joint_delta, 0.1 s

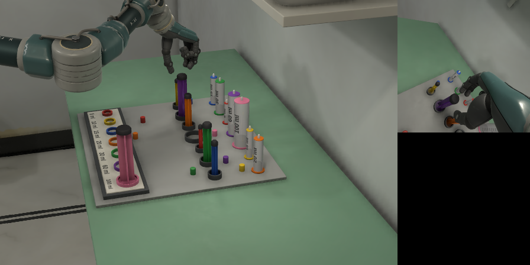R joints 84 19 -81 89 63 -66 35, 596 107 165, 0 0 -100, 80 60 0, 39, tips 15 20 124, 24 73 125, 6 74 125, -10 40 66, -21 39 60. Torso joints 678. Camera 590 -1511 805, 3 89 -46, 100 -4 -2

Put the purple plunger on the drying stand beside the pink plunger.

R496481499479491506501499t500500500i500500500m500500500r500499500l500500500
